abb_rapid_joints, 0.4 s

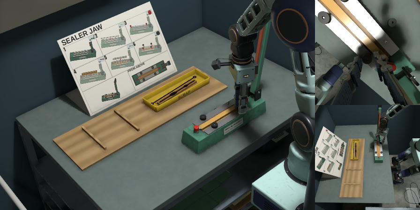R joints 17 18 1 123 -1 39 -77, 406 -107 89, 0 0 -100, 88 -47 0, 29. Torso joints 374. Base. Camera -523 875 1151, 65 -45 -61, -61 -79 -8
MoveAbsJ [16.8,18.0,1.1,123.2,-0.7,38.6,-76.9], vmax, fine, tool0;
g_MoveTo 29.4;
Set_torso [373.6];
Set_base [0.0,0.0,0.0];

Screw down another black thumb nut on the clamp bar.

MoveAbsJ [9.0,18.1,-7.6,123.4,3.4,38.4,-37.7], vmax, fine, tool0;
g_MoveTo 11.5;
Set_base [0.1,0.0,0.0];
